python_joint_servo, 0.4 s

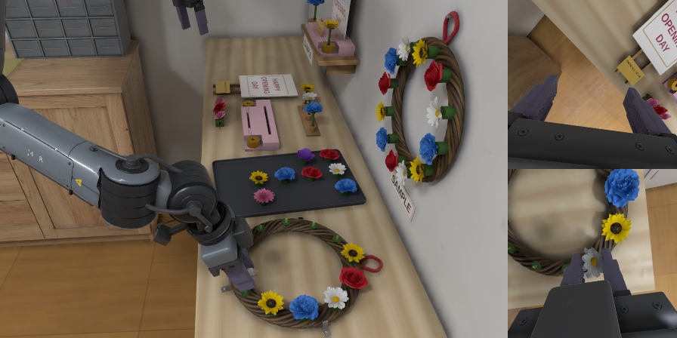R joints -24 -9 49 106 -42 -55 14, 242 -471 68, 35 -12 -93, -34 -94 0, 29. L joints 35 64 -54 94 -66 -20 -58, 444 404 176, 14 -7 -99, 27 -96 11, 94. Torso joints 616. Base. Camera 74 -872 644, 33 71 -62, 91 -41 0
right.servo_j([-0.426, -0.149, 0.849, 1.848, -0.725, -0.968, 0.252])
right.gripper.move(0.029)
left.servo_j([0.615, 1.116, -0.937, 1.632, -1.160, -0.355, -1.005])
left.gripper.move(0.094)
torso.move(0.616)
base.move(0.000, 0.000, 0.000)

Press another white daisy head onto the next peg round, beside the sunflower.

right.servo_j([-0.430, -0.145, 0.835, 1.834, -0.695, -0.956, 0.233])
right.gripper.move(0.027)
